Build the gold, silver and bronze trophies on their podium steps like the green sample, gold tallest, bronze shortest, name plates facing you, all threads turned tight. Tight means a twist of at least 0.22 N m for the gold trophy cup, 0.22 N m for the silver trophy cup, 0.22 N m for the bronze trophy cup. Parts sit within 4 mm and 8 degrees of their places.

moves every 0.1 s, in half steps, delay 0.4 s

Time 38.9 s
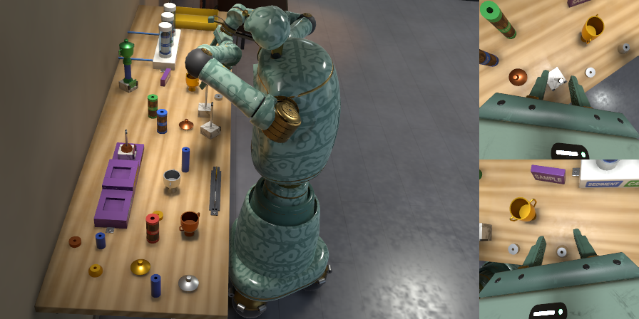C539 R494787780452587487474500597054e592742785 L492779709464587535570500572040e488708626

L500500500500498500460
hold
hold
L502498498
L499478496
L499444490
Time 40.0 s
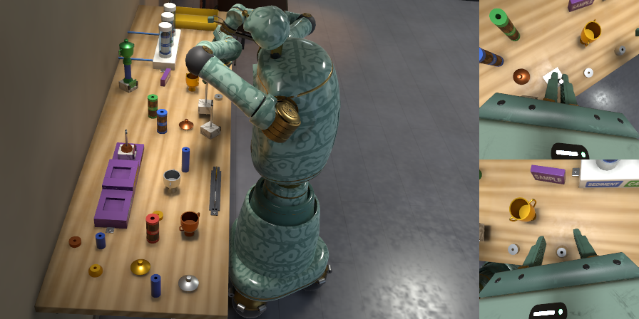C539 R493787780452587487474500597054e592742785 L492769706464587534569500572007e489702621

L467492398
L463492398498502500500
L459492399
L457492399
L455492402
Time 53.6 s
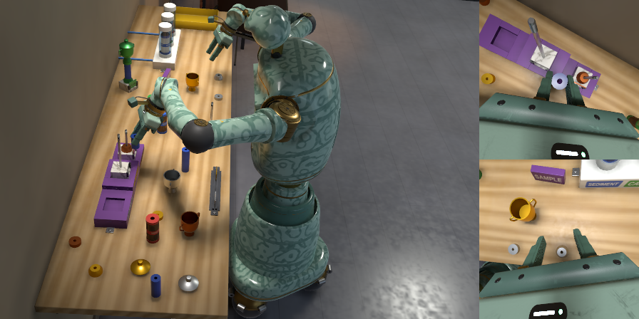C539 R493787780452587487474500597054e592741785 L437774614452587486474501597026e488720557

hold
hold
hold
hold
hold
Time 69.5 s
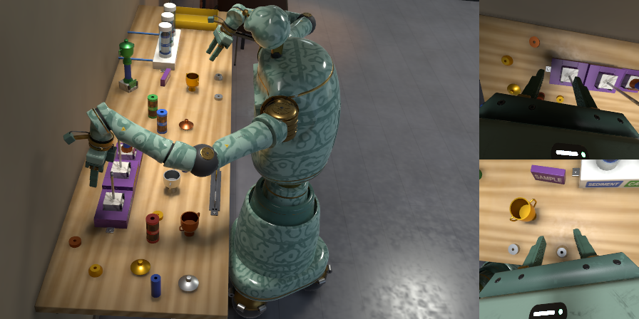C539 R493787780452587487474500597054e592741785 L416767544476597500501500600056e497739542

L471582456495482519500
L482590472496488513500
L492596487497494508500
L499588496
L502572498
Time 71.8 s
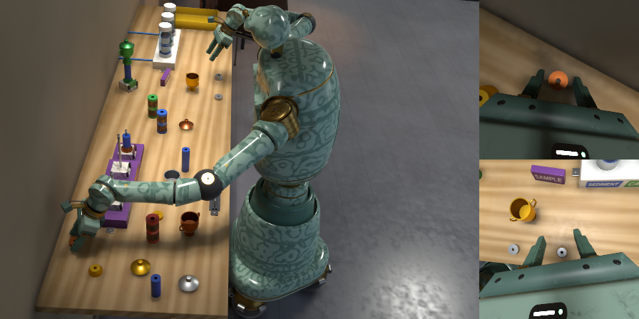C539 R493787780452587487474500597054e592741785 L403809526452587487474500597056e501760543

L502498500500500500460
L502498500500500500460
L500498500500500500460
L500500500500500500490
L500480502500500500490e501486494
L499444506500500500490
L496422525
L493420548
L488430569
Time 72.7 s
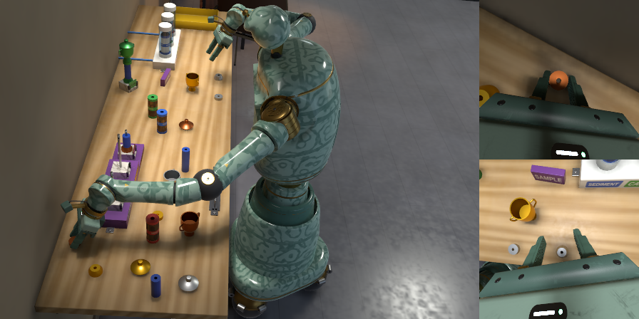C539 R493787780452587487474500597054e592741785 L403809526452587487474500597035e501759542

L484446585
L486458595
L490464598
L494464598
L500462597
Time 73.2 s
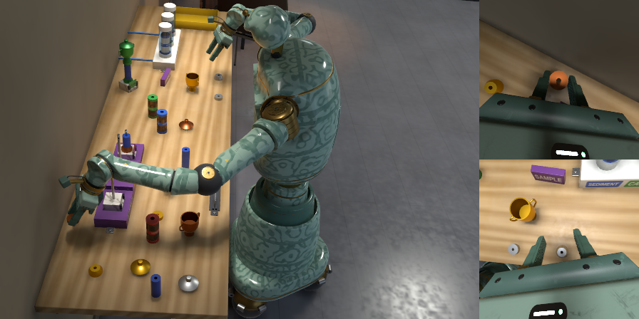C539 R493787780452587487474500597054e592741785 L401790538452587487474500597035e498752543

L504462596
L510462596e478482526
L516462597e481478523
L524462593500500500500
L530460593
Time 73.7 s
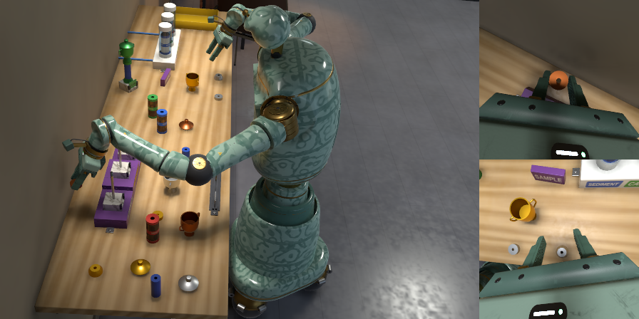C539 R493787780452587487474500597054e592741785 L399780565452587487474500597035e491750551

L534460592
L539462587
L547462584
L554462581
L558462578502500500500
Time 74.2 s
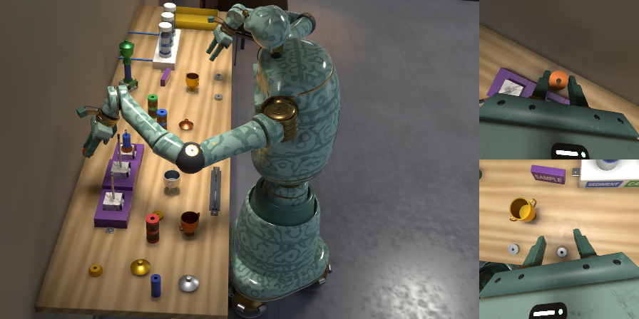C539 R493787780452587487474500597054e592741785 L405769591452586487474500597035e486744558

L562468578
L568476575
L565502567
L557540556
L540570541
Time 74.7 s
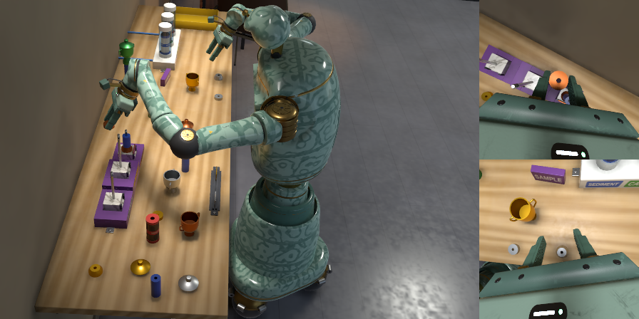C539 R493787780452587487474500597054e592741785 L420759614451586487474500597035e482735565

L521580521
L509562509
L505530503
hold
hold
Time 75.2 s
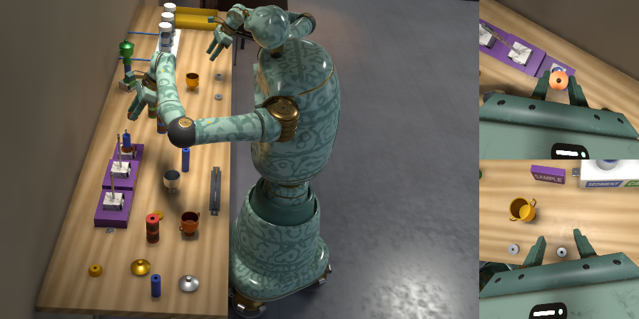C539 R493787780452587487474500597054e592741785 L434768629452587487474500596035e481737569

L500498498
hold
hold
hold
L478502491
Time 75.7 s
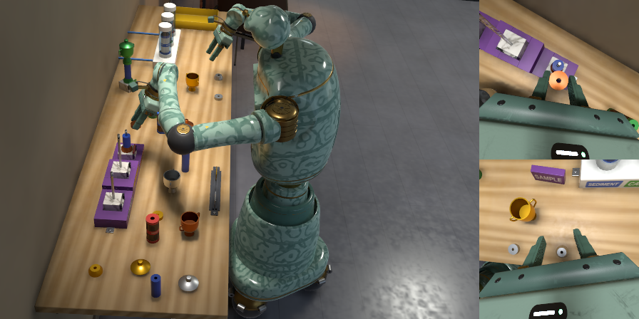C539 R493787780452587487474500597054e592741785 L435775630452587487474500597035e481740569

L459504484
L461504485
L474502490
L489504496
L498506498
L500508500
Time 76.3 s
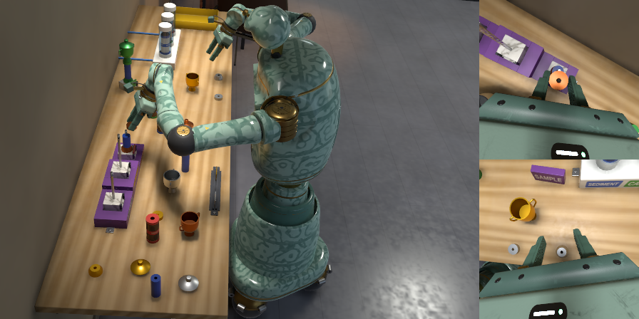C539 R493787780452587487474500597054e592741785 L429775628452587487474500597035e481742569

L500512500
L502516500
L502522500
L502522500
L502520500
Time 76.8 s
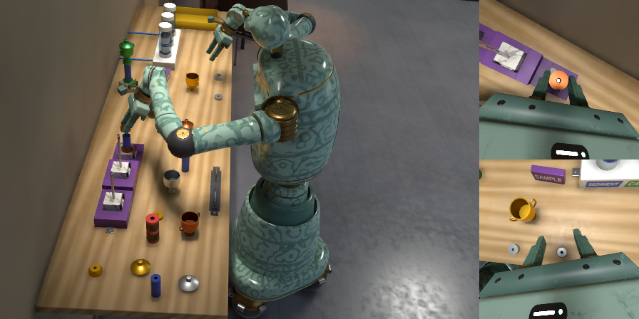C539 R493787780452587487474500597054e592741785 L426777627452587487474500597035e481744569

L500512500
hold
hold
hold
hold
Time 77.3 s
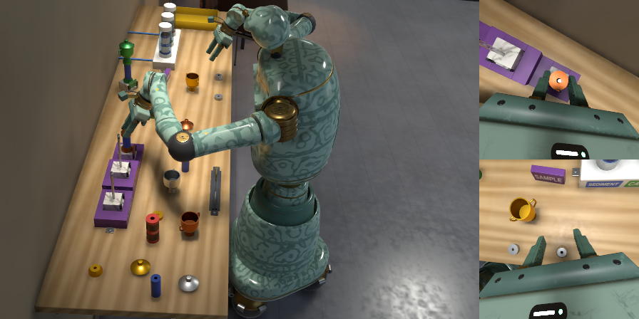C539 R493787780452587487474500597054e592741785 L426783627452587487474500597035e481748569

hold
hold
L502500500500500500515
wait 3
L506488501
L517468504
L540466500500490500500
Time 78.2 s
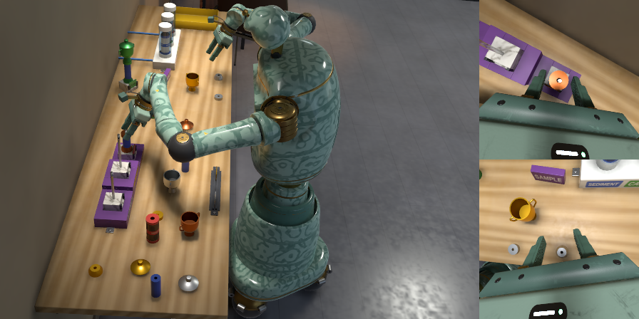C539 R493787780452587487474500597054e592741785 L426783627452587487474500597050e481748569

L573484489500470500500
L592500480500456500500
L600506477500452500500
L602508477500450500500
L602508477500448498500
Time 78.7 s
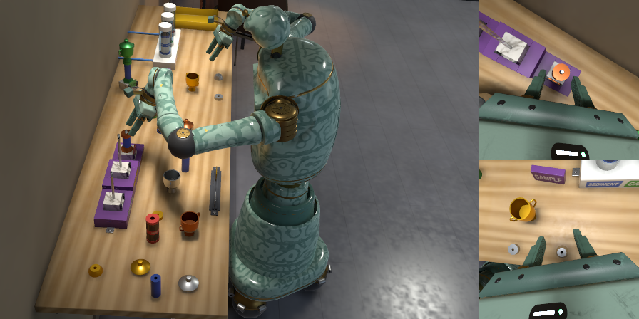C539 R493787780452587487474500597054e592741785 L436778626453587482464500593050e481740568

L604508477500448498500
L604508477498450498500e505436523
L604508479498450498500
L606508478500450498500
L606508480500450498500
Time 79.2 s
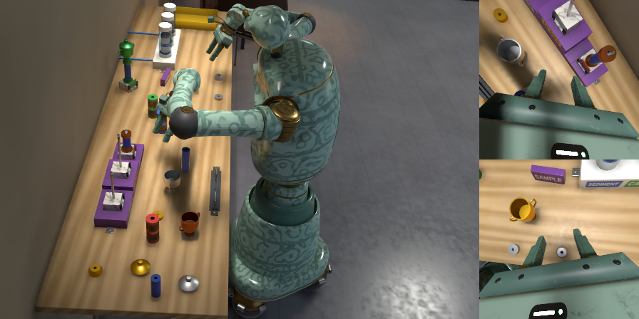C539 R493787780452587487474500597054e592741785 L463780620466587464426499567050e482720569

L606510480500448498500e506468525
L600522481502452498500
L591540485502456498500
L571556489500466498500
L542568494500480498500
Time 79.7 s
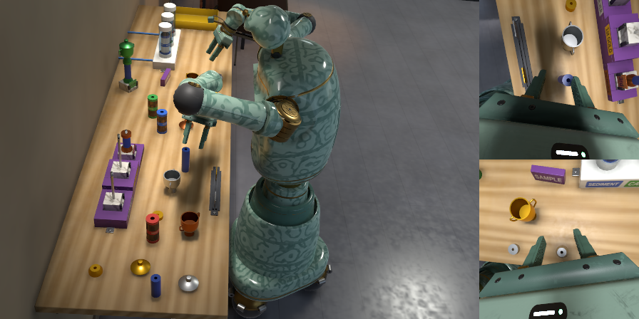C539 R494787780452587487474500597054e592741785 L492783614486586451403499526050e484707577

L520556497
L508526499502498498500e492528501
Le499512496
hold
L500500500500500500500
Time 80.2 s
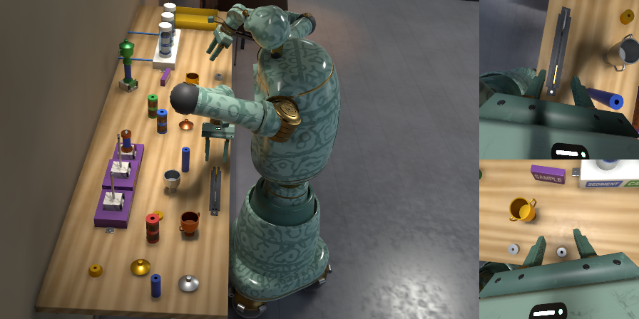C539 R493787780452587487474500597054e592741785 L507796612499586450400500501050e481713582

hold
hold
hold
L502512500500500500474
L502524500500498500500
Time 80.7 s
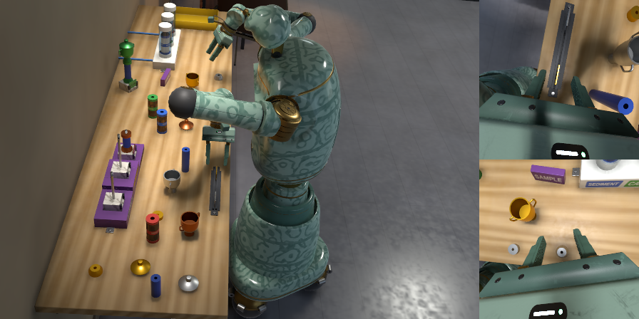C539 R493787780452587487474500597054e592741785 L508798611500587450400500500050e480716582

L502528498
L504524497
L502514500
hold
hold
hold
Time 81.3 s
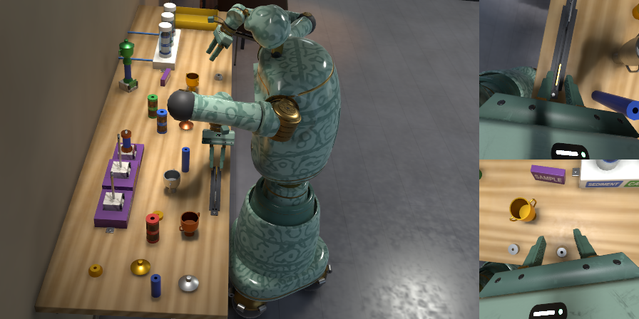C539 R493787780452587487474500597054e592741785 L508803611501586450400500499024e479721583

hold
hold
hold
L502500498500500500476
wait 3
L500478500
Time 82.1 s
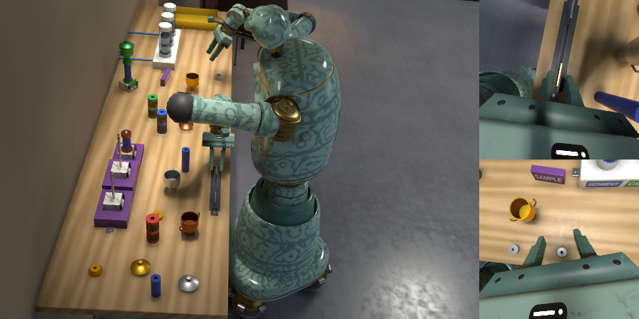C539 R493787780452587487474500597054e592741785 L508804611501587450400500499012e479722583

L498438500e514450486
L486416498
L464416491
L437438485
L412470479
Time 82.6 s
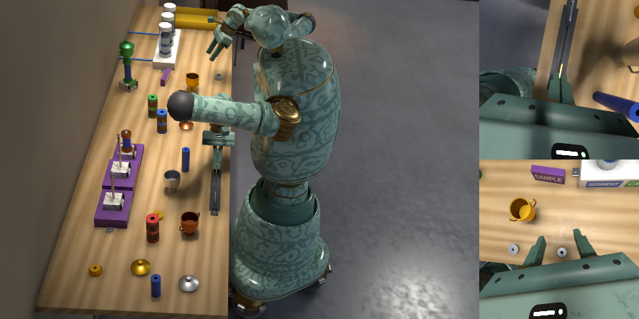C539 R493787780452587487474500597054e592741785 L508801611501587450400500499002e479720583

L397490475e509518452
L393496473
L393496473
L393496475
L393496475
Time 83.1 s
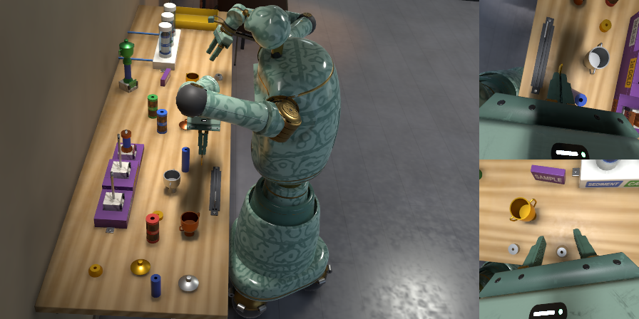C539 R493787780452587487474500597054e592741785 L489785607501587450400501499002e487708569

L393496475498502502500
L393496475e487534506
L393496475e485540508
L403498476
L418498480
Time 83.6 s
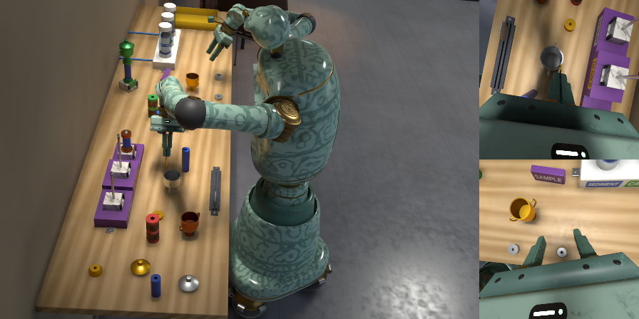C539 R493786780452587487474500597054e592741785 L460784601501587450400501499002e486714565

L443498486
L475500494
hold
hold
hold
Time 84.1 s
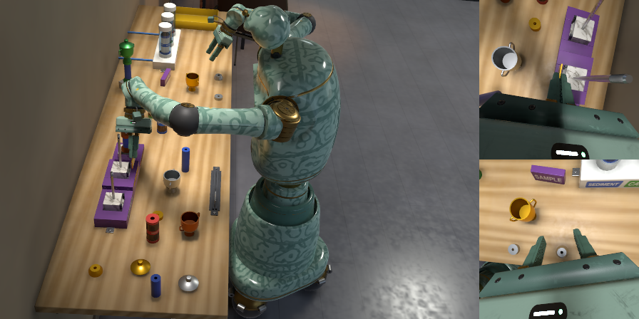C539 R493787780452587487474500597054e592741785 L437783595501587450400501499002e483721568

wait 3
L500500500
L498506502
L496508503
L498510500500498500500
L500510500
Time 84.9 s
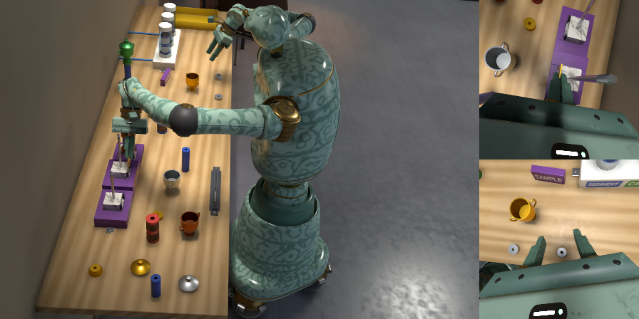C539 R493787780452587487474500597054e592741785 L435783595500587450400500500002e482723569

L500508500
hold
L500502500
L500506500
L500508500
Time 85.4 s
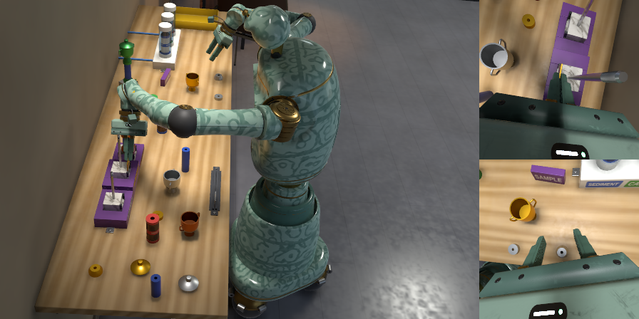C539 R493787780452587487474500597054e592741785 L435786595501587450400500499002e481725570

L500510500
L502510502
L502510502
L500510500
L500510500
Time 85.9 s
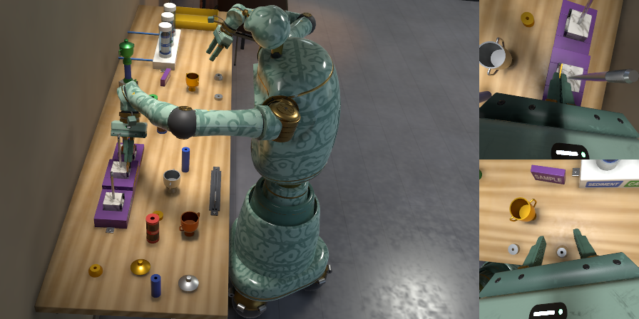C539 R493787780452587487474500597054e592741785 L434788595501587450400500499002e481726570

L500508500
L502504500
hold
hold
L502500500500500500511
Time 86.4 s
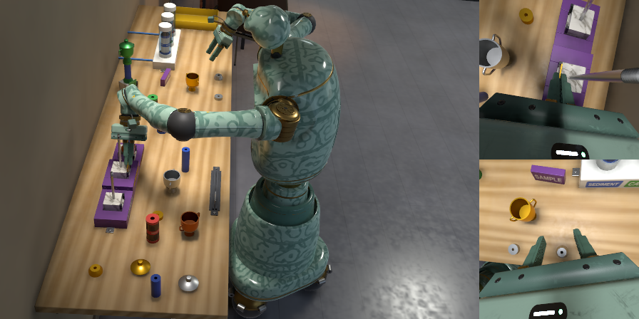C539 R493787780452587487474500597054e592741785 L434791595501587450400500499002e481728570

hold
L500500500
hold
hold
L506478513500496500500
L513450530500488500500
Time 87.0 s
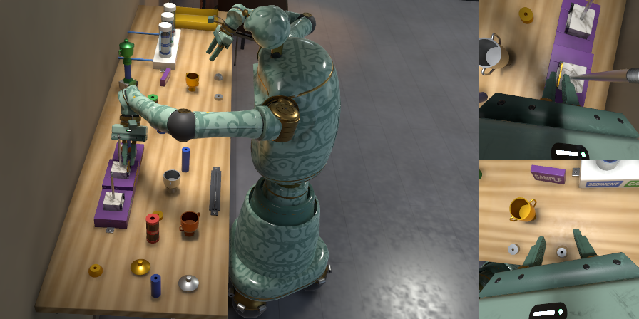C539 R493787780452587487474500597054e592741785 L434791595500587450400500499013e481728570

L533452532500470500500
L558476522500446500500
L570496510500434500500
L571506504500432500500
L573512501500430500500
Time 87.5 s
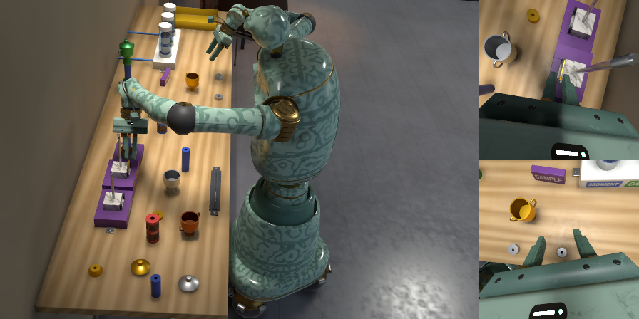C539 R494787780452587487474500597054e592741785 L438784600506587450401500487013e481721574

L571512500500430500500
L568512496502430500500e515502453
L568514494502430500500e519510441
L566514492502430498500e526516431
L564512493502430498500e534516426
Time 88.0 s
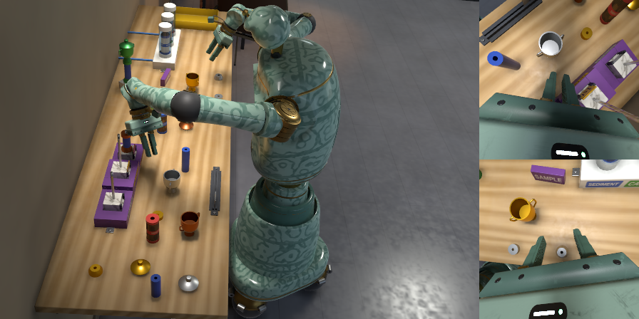C539 R493787780452587487474500597054e592741785 L457785602534587464428499430013e484713572

L561514489500430500500e541518423
L558514485500430500500e550528416
L558512483502430500500e562526414
L556514482502430500500e571532417
L552512480500432500500e583536417
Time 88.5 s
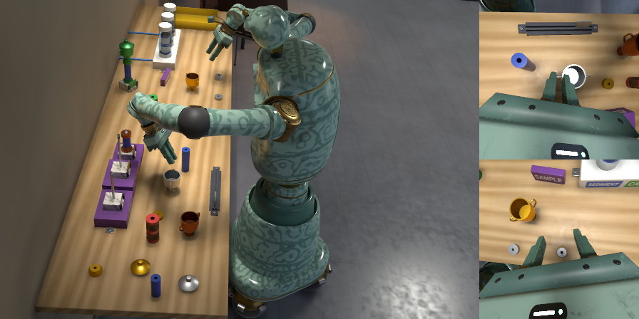C539 R493787780452587487474500597054e592741785 L475789600549587493486499401013e492716553

L551512476500432498500e588536426
L549512473500432498500
L546512471500432500500
L546512467500432500500
L545512463500430500500
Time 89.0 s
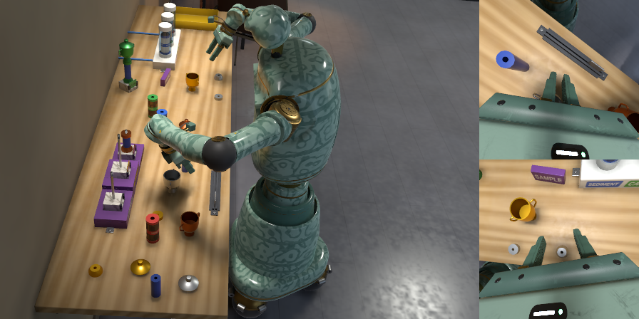C539 R494787780452587487474500597054e592741785 L490792595543587525551500414013e513725530

L542512459500432500500
L540512456500432500500e651562494
L534512459500440500500
L529510465500452498500
L517506479498470498500
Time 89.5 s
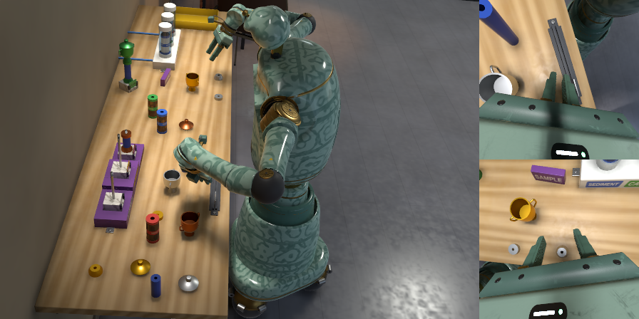C539 R493786780452587487474500597054e592741785 L501796587521587546591500458013e541735518

L507502493
hold
hold
L502498500500500500500
hold
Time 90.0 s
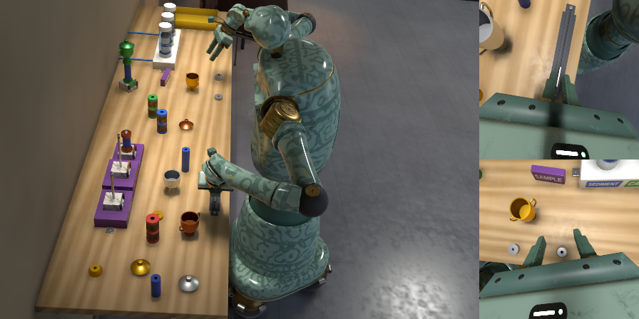C539 R494786780452587487474500597054e592741785 L508798578500587550600500500013e573747520

L500500500
hold
hold
L500498500500500500511
hold
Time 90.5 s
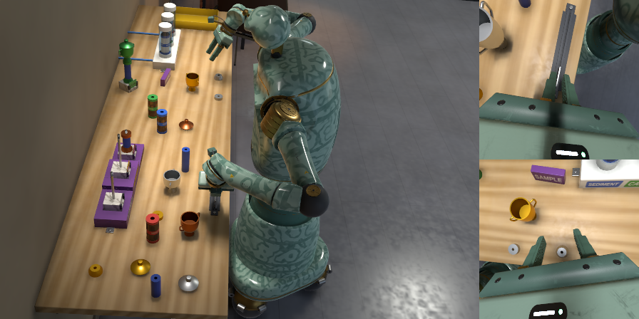C539 R494786780452587487474500597054e592741785 L508798578500587550600500500013e573747520

L502500500
hold
hold
L500508500
L500520498500502500500
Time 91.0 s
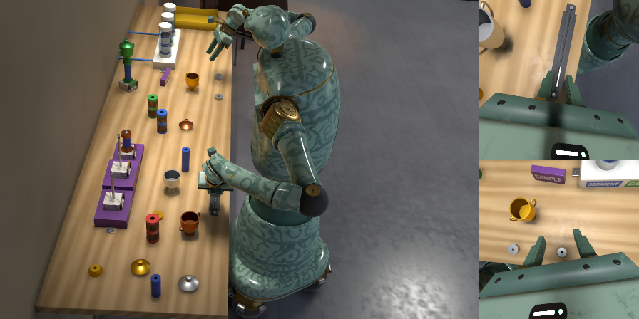C539 R493787780452587487474500597054e592741785 L508798578500587550600500500024e573747520

L501526496
L501526496
L502518498
hold
hold
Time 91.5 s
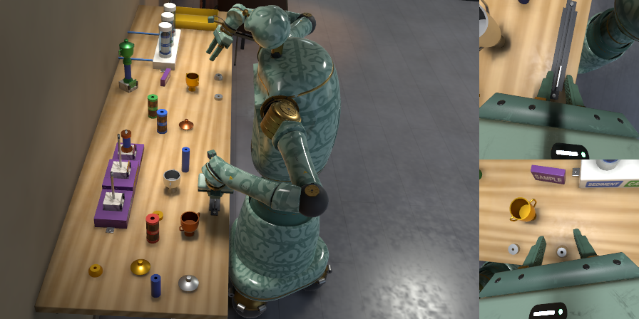C539 R493787780452587487474500597054e592741785 L508802578501587550600500499024e573747520

hold
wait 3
L500500500500500500476
hold
hold
hold
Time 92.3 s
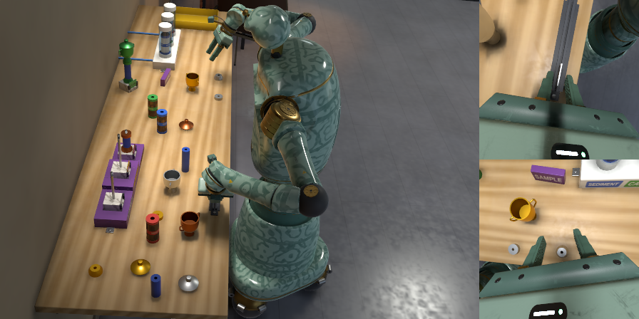C539 R494786780452587487474500597054e592741785 L508804578500587550600500500024e573747520

L500490500
L500464500
L488448498
L450460487
L416480478502500500500
